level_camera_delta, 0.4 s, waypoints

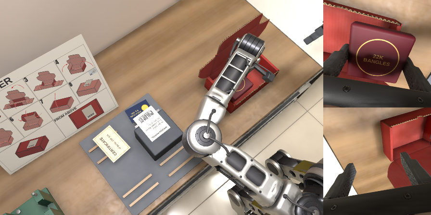R 499 858 614, -42 91 -2, -68 -33 -66, 79. L 246 941 483, 0 100 -1, -76 -1 -65, 89. Camera 1059, 1 92 39, 100 -1 0

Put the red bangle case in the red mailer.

R499501500501500500500 L551507556501500500490
